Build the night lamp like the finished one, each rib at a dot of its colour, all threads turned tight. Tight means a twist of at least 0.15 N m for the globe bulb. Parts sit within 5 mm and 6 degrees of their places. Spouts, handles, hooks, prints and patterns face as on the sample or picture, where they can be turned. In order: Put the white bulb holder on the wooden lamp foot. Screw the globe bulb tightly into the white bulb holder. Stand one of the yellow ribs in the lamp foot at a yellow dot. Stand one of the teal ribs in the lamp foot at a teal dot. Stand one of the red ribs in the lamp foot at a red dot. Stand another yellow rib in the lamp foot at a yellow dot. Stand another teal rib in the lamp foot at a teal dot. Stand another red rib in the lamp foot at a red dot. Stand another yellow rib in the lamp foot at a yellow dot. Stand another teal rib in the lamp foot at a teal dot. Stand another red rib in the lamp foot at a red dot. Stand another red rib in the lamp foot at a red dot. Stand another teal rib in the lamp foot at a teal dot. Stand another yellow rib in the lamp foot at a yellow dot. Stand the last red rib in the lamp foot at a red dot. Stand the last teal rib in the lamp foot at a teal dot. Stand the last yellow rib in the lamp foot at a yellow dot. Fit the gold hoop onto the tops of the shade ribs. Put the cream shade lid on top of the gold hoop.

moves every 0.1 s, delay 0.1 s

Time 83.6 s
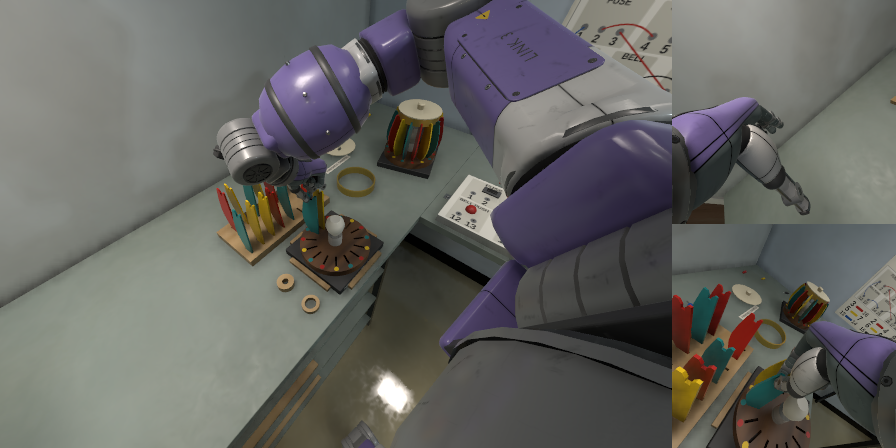C549 R487596355505599508558490581000t515541624i516554625m507545563r490543556e535517338 L387534262500600500565500424096t515512623i521394624m504394625r487393622e391528182 E459549

R501505499
hold
hold
R501504500t503518493i503481492
R501503500t501506498i501493498
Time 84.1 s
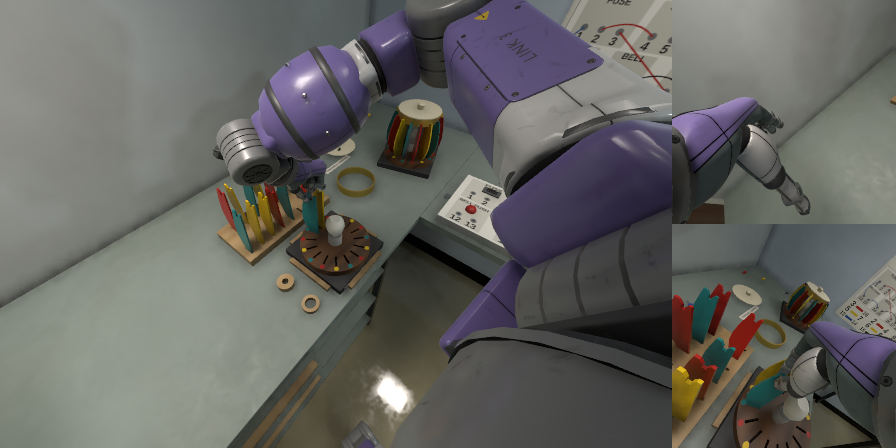C549 R487596355505599509558490581000t515541624i516554625m507545563r490543556e535517339 L387534262500600500565500424096t515512623i521394624m504394625r487393622e391528182 E459549

R501502500t500499500i499500500
R501500500t499498500i497501499
R501495500t499498500i499501499
R500487500t500498500i500502500
